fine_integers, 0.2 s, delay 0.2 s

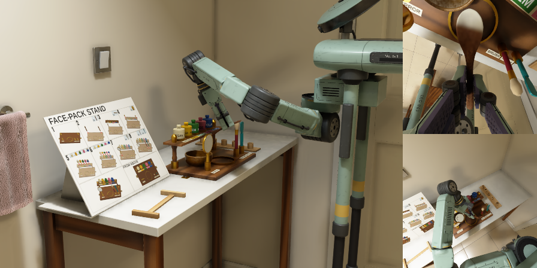R 534 108 961, -40 -23 -89, 49 -87 1, 8. Base. Camera -208 1742 1324, 45 -87 -22, -89 -46 0
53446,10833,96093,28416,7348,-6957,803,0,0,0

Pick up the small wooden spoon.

53943,13746,91608,28515,7386,-6860,0,-9,18,-1
